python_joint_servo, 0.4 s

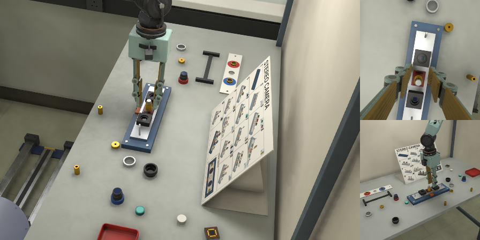R joints -28 41 115 -15 27 130, 641 287 901, 1 -12 -99, -100 -3 -1, 42. Torso joints 165. Base. Camera 889 -829 1851, -9 74 -67, 98 19 8
arm.servo_j([-0.497, 0.723, 2.012, -0.256, 0.467, 2.272])
arm.gripper.move(0.042)
torso.move(0.165)
base.move(0.000, 0.000, 0.000)

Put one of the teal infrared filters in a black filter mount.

arm.servo_j([-0.598, 0.751, 1.899, -0.119, 0.527, 2.182])
base.move(0.000, 0.000, -0.001)
